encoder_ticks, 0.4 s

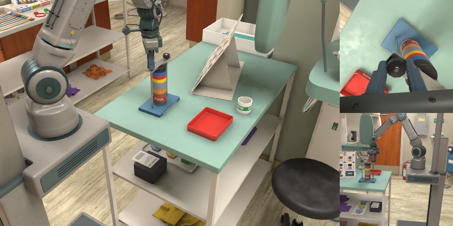R joints 30 28 30 114 -20 43 -122, 511 -45 223, 0 0 -100, 73 69 0, 29. Torso joints 604. Base. Camera -455 -750 820, 69 44 -57, 54 -84 0
2390,2363,2390,3344,1821,2540,665,29,604,0,0,2048

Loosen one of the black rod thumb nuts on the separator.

2361,2357,2355,3344,1844,2534,781,39,604,0,0,2048
